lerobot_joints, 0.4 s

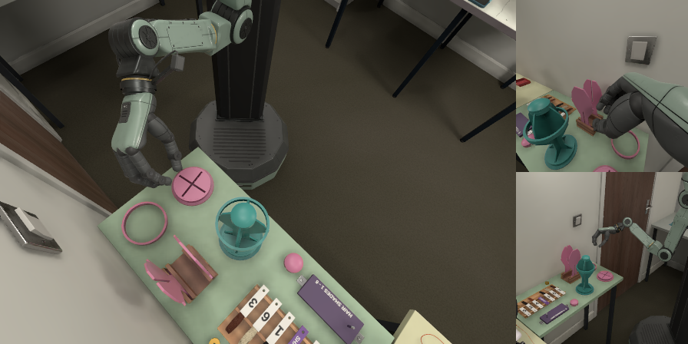R joints 35 4 117 34 -73 11, 597 -162 276, 43 45 -78, 84 -52 16, 22, tips 20 36 148, 27 76 149, 5 78 149, -16 79 145. Torso joints 727. Base. Camera 832 -22 824, -39 8 -92, 2 100 8
{"j1.pos": 35.2, "j2.pos": 3.9, "j3.pos": 117.4, "j4.pos": 33.9, "j5.pos": -72.8, "j6.pos": 11.2, "grip.pos": 19, "thumb_x.pos": 20.2, "thumb_y.pos": 36.4, "thumb_z.pos": 147.8, "index_x.pos": 27.3, "index_y.pos": 75.9, "index_z.pos": 149.5, "middle_x.pos": 5.1, "middle_y.pos": 78.5, "middle_z.pos": 149.2, "ring_x.pos": -16.1, "ring_y.pos": 79.4, "ring_z.pos": 145.5, "t1.pos": 727.2, "forward.pos": 0.0, "left.pos": 0.0, "turn_left.pos": 0.0}

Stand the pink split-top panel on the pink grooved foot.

{"j1.pos": 35.2, "j2.pos": 4.0, "j3.pos": 110.3, "j4.pos": 37.5, "j5.pos": -60.2, "j6.pos": 19.3, "grip.pos": 23, "thumb_x.pos": 19.2, "thumb_y.pos": 33.4, "thumb_z.pos": 148.8, "index_x.pos": 27.3, "index_y.pos": 78.9, "index_z.pos": 150.5, "middle_x.pos": 5.1, "middle_y.pos": 78.5, "middle_z.pos": 150.2, "ring_x.pos": -16.1, "ring_y.pos": 78.9, "ring_z.pos": 145.5, "t1.pos": 727.2, "forward.pos": 0.0, "left.pos": 0.0, "turn_left.pos": 0.0}
